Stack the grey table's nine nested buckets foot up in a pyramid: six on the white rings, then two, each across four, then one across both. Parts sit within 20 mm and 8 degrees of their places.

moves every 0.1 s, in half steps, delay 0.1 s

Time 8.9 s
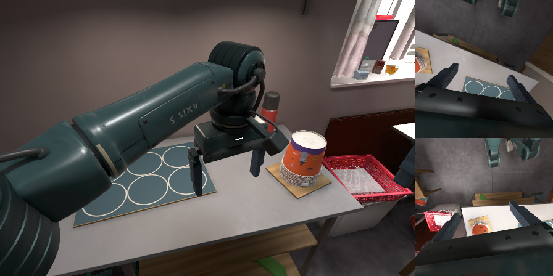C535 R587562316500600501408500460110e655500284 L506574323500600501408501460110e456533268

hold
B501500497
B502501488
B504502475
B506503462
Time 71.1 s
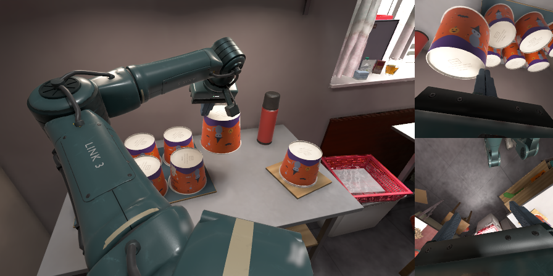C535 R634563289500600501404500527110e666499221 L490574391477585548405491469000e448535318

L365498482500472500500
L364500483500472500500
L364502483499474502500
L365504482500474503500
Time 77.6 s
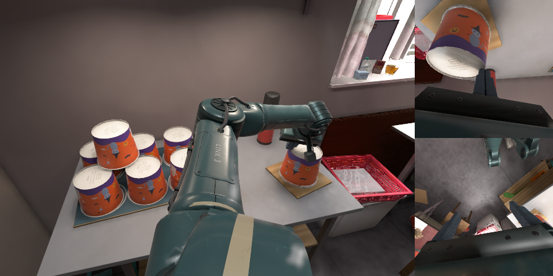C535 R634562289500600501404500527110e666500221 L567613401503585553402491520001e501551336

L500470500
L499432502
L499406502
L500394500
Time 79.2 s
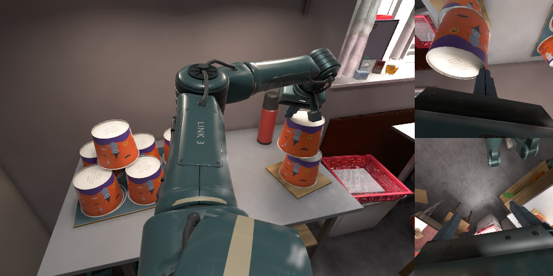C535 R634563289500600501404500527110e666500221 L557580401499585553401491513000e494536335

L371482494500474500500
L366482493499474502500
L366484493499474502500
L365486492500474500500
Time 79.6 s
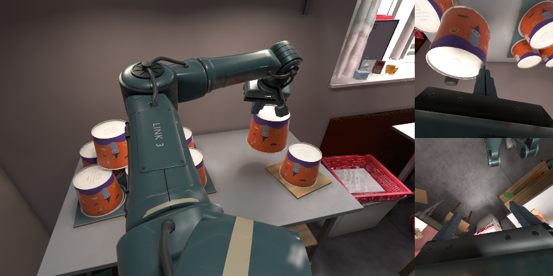C535 R634562289500600501404500527110e666500221 L528577399489585552401491495000e473534332

L365488492500474500500
L365492495499474502500
L365494495499474502500
L366496493500474500500
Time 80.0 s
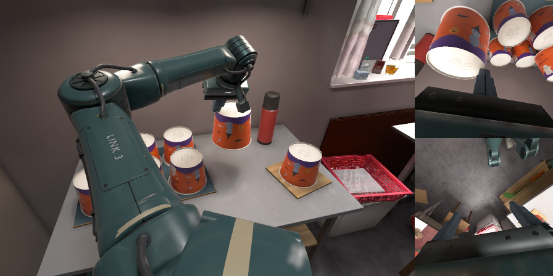C535 R634562289500600501404500527110e666500221 L499574398480585549404491475000e455534323

L366500493500474500500
L366506493500474500500
L368512494500474503500e456512459
L373524494500474503500e463510463
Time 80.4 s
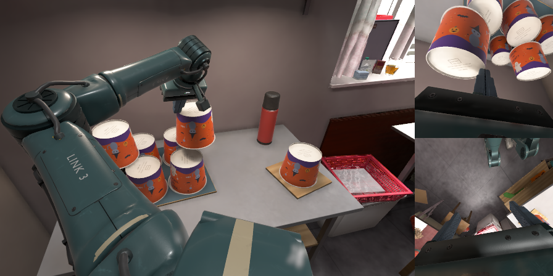C535 R634563289500600501404500527110e666500221 L469575396471585544410491457000e442538314

L383534495500476500500
L412542495500482500500
L443544496500488500500
L474536499
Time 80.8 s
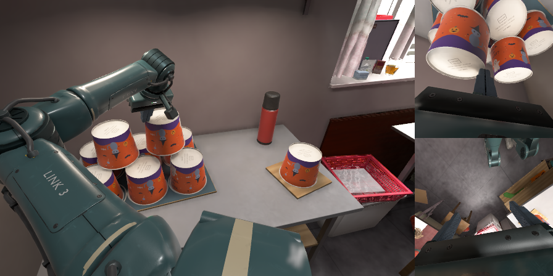C535 R634562289500600501404500527110e666500221 L447583395464585539418491443000e435541306

L492526501
L500512500
hold
hold
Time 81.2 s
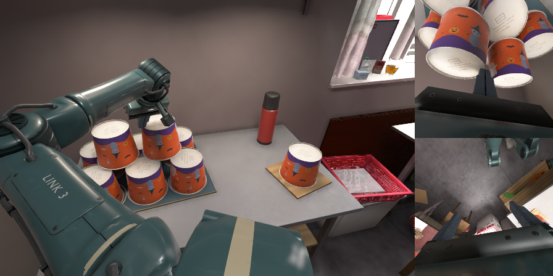C535 R634562289500600501404500527110e666500221 L445587395463584539419491442000e434542305

L500506500500500500507
hold
hold
hold
hold
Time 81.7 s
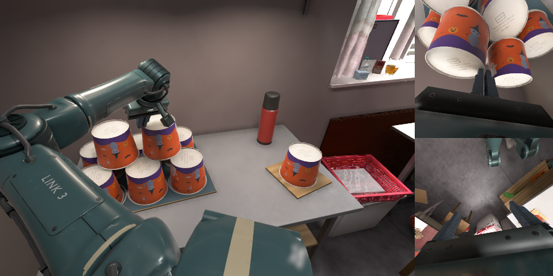C535 R634563289500600501404500527110e666500221 L444587395463584539419491442005e434543305

hold
L504490501
L510474501
L538454501500508500500
L571448500502514501509
L602464501503520503500
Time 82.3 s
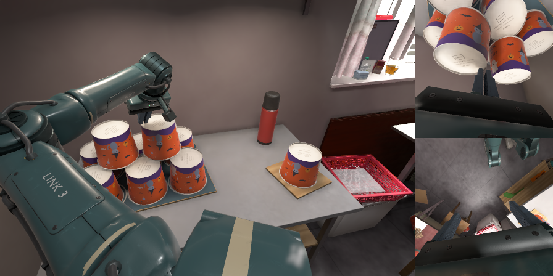C535 R634562289500600501404500527110e666500221 L448582395464584539418491444005e435541306

L623486501503524503500
L631504502503526503500e535486536
L632516500504526501500e540484537
L632524500504526501500e544496541
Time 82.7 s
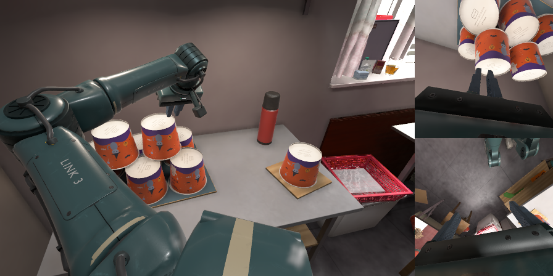C535 R634562289500600501404500527110e666499221 L473577395469583547410490458014e441538313

L629528500504526501500e549502542
L629534500503526500500e556504543
L628538499503526500500e561506542
L628538499504524501500e565508540
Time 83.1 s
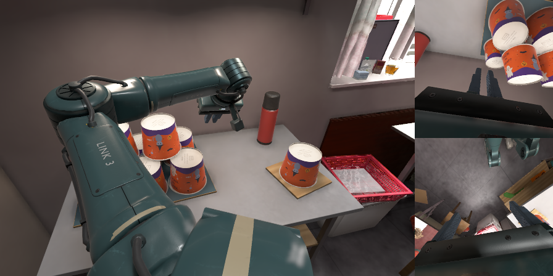C535 R634563289500600501404500527110e666499221 L502583395479581555403490477014e452538322

L628540499506524500500e574510540
L625544499504524498500e573512534
L625546499504526498500
L625546499504526498500
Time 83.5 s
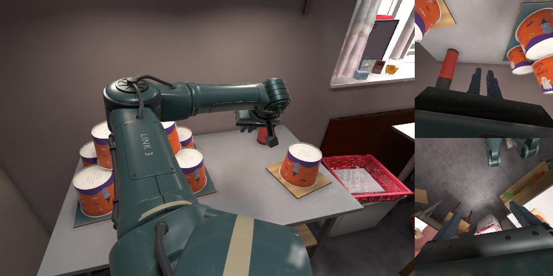C535 R634563289500600501404500527110e666500221 L530592395489579560401491494014e468540331

L622546499504524498500
L612544499506522500500
L598540500503520500500
L569530499503514500500
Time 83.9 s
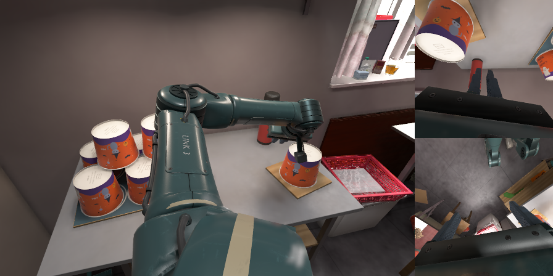C535 R634562289500600501404500527110e666499221 L556602395500577564401491512014e486545336

L543518500503508500500
L518508500501504498500
hold
hold
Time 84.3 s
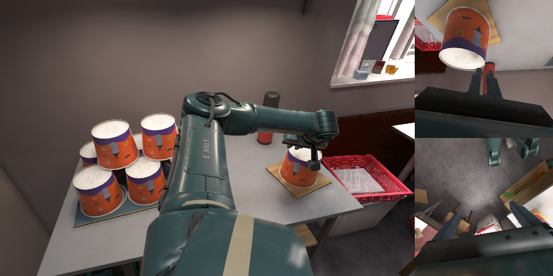C535 R634562289500600501404500527110e666499221 L567607395505576565402491519014e495548336

hold
L499508507500502500500
L500516513
L500526521
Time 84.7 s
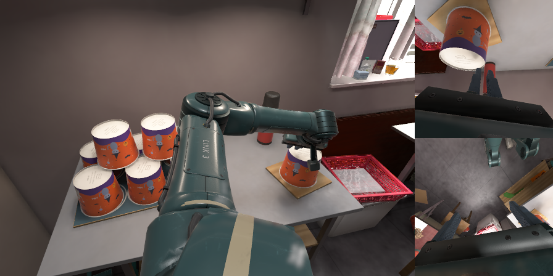C535 R634562289500600501404500527110e666500221 L567607395506576565402491519014e494549336

L502530525500500500497
L502526523
L501518514500500500497
L501508508
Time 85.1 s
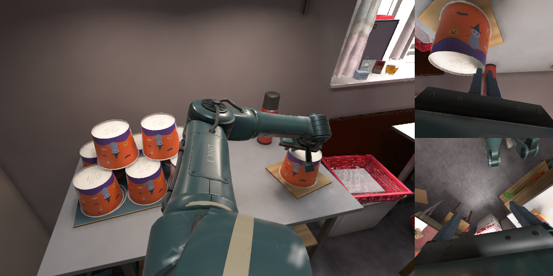C535 R634563289500600501404500527110e666500221 L567614401506576564402491520007e497553336

L500506503500500500497
hold
hold
hold
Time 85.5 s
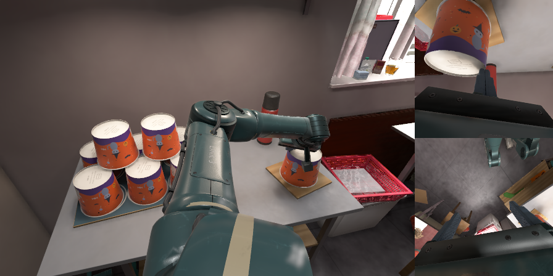C535 R634562289500600501404500527110e666500221 L567614402506576565402491519000e498553336

L500496497
L500486497
L500466500
L500452500
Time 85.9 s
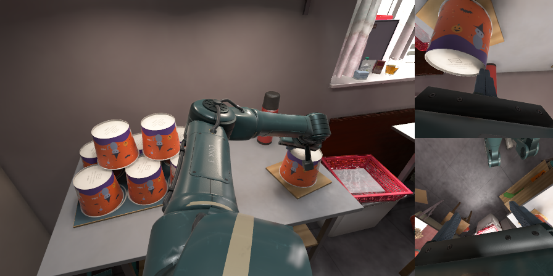C535 R634563289500600501404500527110e666500221 L567610401506576565402491520000e497551336

L500458500
L500472500
L500488500
hold
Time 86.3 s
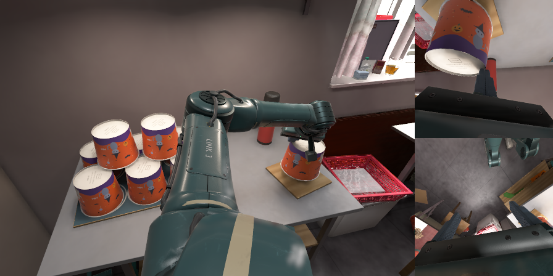C535 R634562289500600501404500527110e666500221 L567604401506576565402491520000e496548336

hold
hold
L486492498500498500500
L468482494500496500500
L440468490500490500500
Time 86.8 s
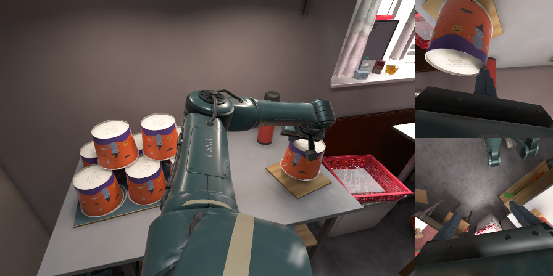C535 R634563289500600501404500527110e666500221 L566603401505576565402491519000e495547336

L415456488498486499500
L397444488498482499500
L386438489500480500500
L381434488500480500500
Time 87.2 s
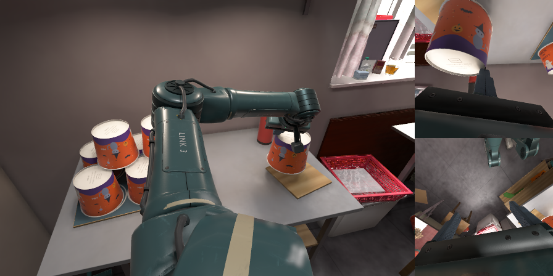C535 R634562289500600501404500527110e666500221 L549594399500576565401492510000e480542335

L383432486499480502500
L382430483499480502500
L384430482500480500500
L385432477498480499500
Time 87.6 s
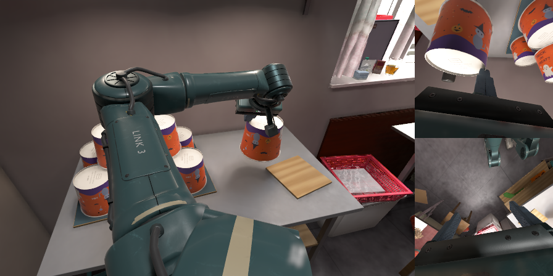C535 R634563289500600501404500527110e666500221 L523579395490576564400492495000e461536327

L385432475497480500500
L383434473499480502500
L382438472500478500500
L379442475500478500500
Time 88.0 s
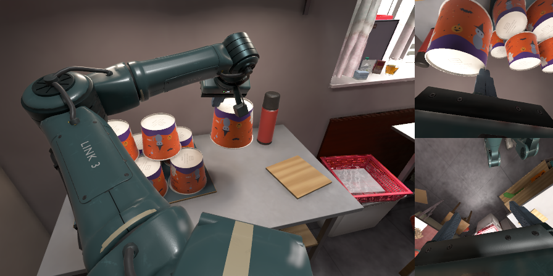C535 R634563289500600501404500527110e666500221 L498564390482577562402492481000e446533316

L376450478499478502500
L371458484499478502500
L367466491500476500500e462508452
L367478501500476500500
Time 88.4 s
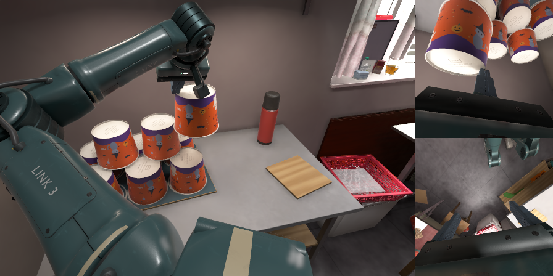C535 R634563289500600501404500527110e666500221 L471553385472577558407492465000e435535305

L367490510500476500500
L372508519500476500500
L382520527500478500500
L407530525502484501500
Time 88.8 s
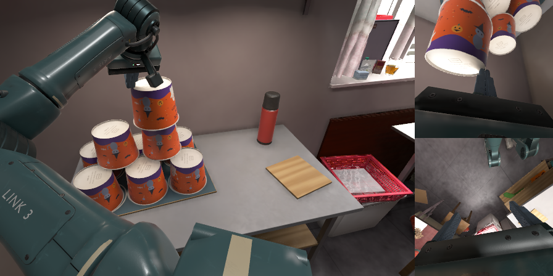C535 R634562289500600501404500527110e666500221 L442551386463577551414493449000e429538298

L438534520502488501500
L471530512
L493524505
hold
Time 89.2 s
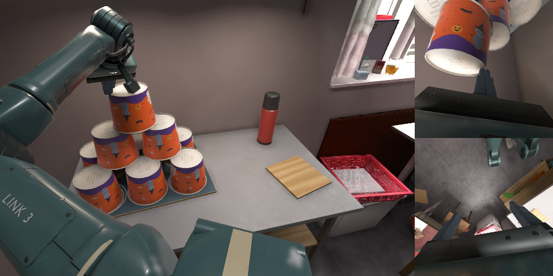C535 R634562289500600501404500527110e666500221 L427558391458577548419493441000e429540297

L500504500
hold
hold
L502504501498500499507
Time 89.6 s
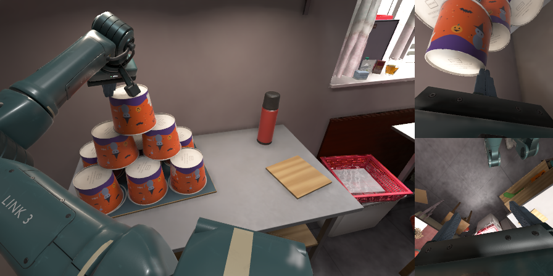C535 R634563289500600501404500527110e666500221 L427559391458577548419493441000e428541297

hold
hold
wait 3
L504492498
L508478494
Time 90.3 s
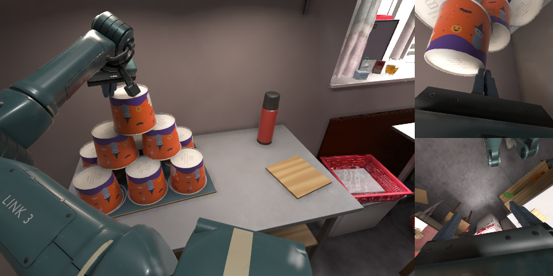C535 R634562289500600501404500527110e666500221 L427559391458577548419493441004e428541297

L521462479
L535456462500500500540
L550464445500500500540
L559476435499500502540
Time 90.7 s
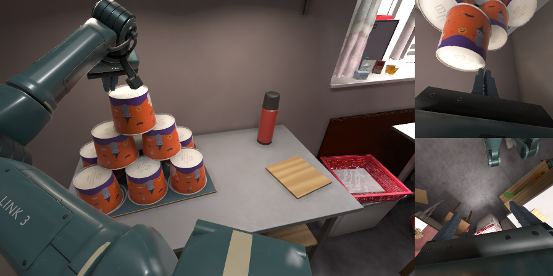C535 R634562289500600501404500527110e666500221 L432552386458577548419493441008e428540296

L564486429499498502540
L564492429500498500540
L560496433500500500540
L554498441498500499540
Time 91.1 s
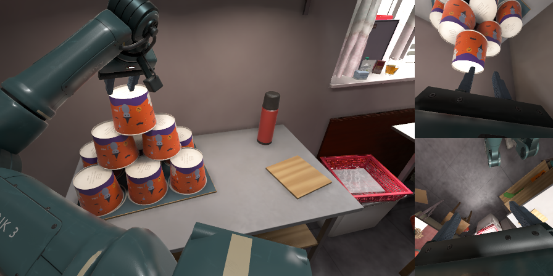C535 R634562289500600501404500527110e666500221 L445548371457577548420492441044e427541293

L539500457498500499540
L523502473498500499540
L510502488498500499539
hold
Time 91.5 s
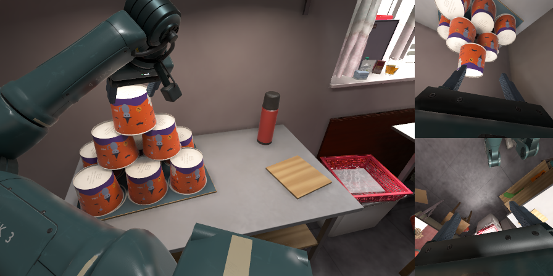C535 R634563289500600501404500527110e666500221 L454548361458577548420492441080e426541292

hold
hold
hold
hold
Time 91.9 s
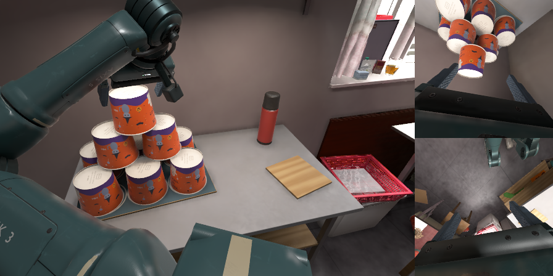C535 R634562289500600501404500527110e666500221 L454548361458577548419492441110e426540293

hold
hold
hold
hold
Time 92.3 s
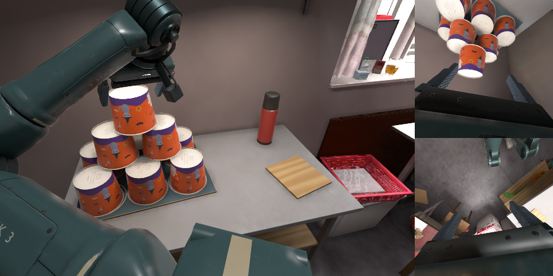C535 R634562289500600501404500527110e666500221 L454548361458577548419492441110e426540293

hold
hold
hold
hold
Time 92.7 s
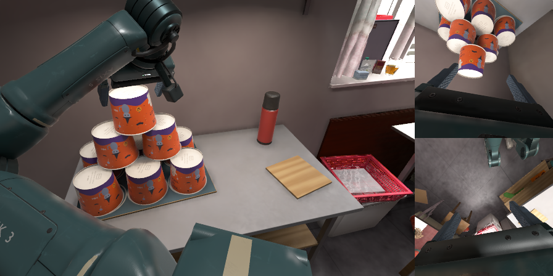C535 R634562289500600501404500527110e666500221 L454548361458577548419492441110e426540293

done
